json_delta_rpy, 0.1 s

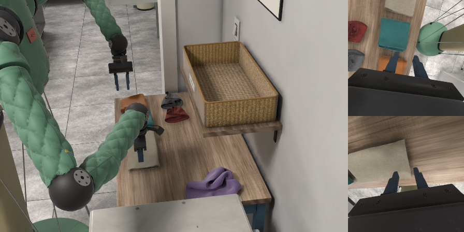R 500 -154 855, 0 14 -99, 2 -99 -14, 40. L 449 278 941, 1 -38 -93, -100 -1 0, 38. Base. Camera 495 -1550 1871, 9 85 -52, 99 -12 -3

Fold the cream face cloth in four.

{"right": {"position": {"x": -0.7, "y": 1.6, "z": -10.4}, "rotation": {"roll": 0.8, "pitch": 0.0, "yaw": -0.5}, "grip": 0.39}}
